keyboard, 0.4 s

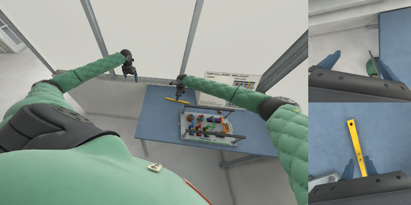R 212 704 613, 0 100 -1, 29 0 96, 32. L -205 584 730, 0 100 0, 86 0 -50, 110. Base. Camera 753, 0 78 62, 100 0 0

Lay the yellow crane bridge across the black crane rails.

R> d3 f14 s1
